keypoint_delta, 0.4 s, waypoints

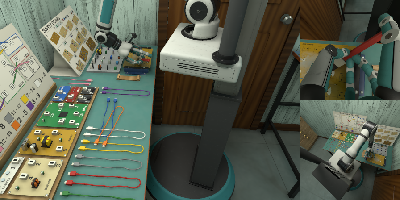R -41 607 1123, 79 60 9, -47 69 -55, 9, tips 0 -14 145, 89 -29 145, 8 9 144, -6 9 145, -89 -29 145. Base. Camera 1461, 1 62 78, 100 -1 0

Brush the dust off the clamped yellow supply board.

R500487494504495504497505495t500532472i500500500m497472480r498484493l499499500
